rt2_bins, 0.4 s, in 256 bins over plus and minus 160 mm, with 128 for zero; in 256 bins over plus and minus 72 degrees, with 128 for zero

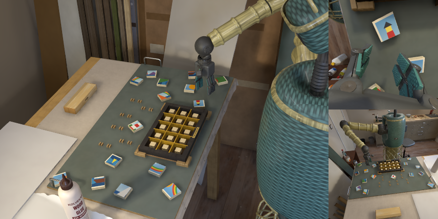R 531 -445 997, -1 1 -100, 94 -33 -2, 60. Base. Camera 86 961 2073, 34 -70 -63, -92 -38 -8

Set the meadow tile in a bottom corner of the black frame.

0 119 95 129 129 128 155 118 128 128 128
